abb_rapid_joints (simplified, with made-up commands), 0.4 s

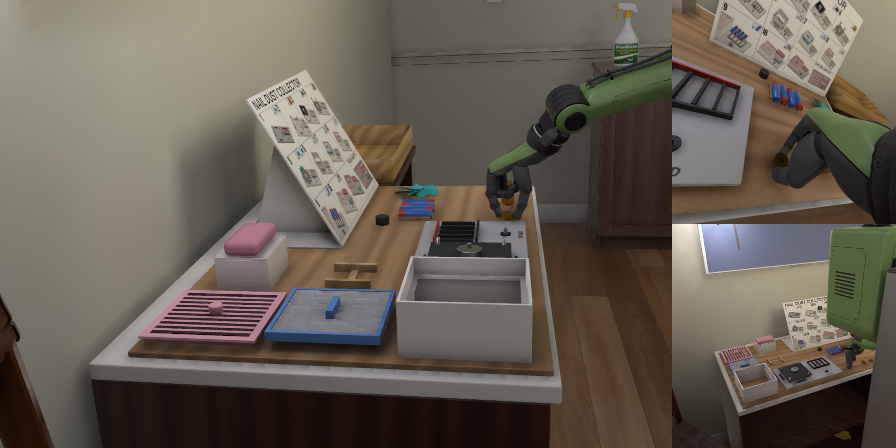R joints -11 27 84 -45 48, 401 -398 806, 0 0 -100, 81 -59 0, 11, tips 15 29 124, 15 65 125, 6 43 74, -10 40 66. Torso joints 865. Base. Camera 681 1015 1238, 3 -95 -30, -100 -1 -6
MoveAbsJ [-10.6,26.8,83.8,-44.9,47.7], v10, fine, tool0;
g_MoveTo 10.5;
Set_thumb [15.0,28.5,124.3];
Set_index [15.3,64.9,125.4];
Set_middle [6.1,43.3,74.3];
Set_ring [-9.9,40.2,66.2];
Set_torso [865.4];
Set_base [0.0,0.0,0.0];

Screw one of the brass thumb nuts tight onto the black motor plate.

g_MoveTo 0.0;
Set_thumb [16.0,43.9,119.9];
Set_index [17.3,49.7,121.1];
Set_middle [6.1,43.3,71.3];
Set_ring [-9.9,40.2,63.2];
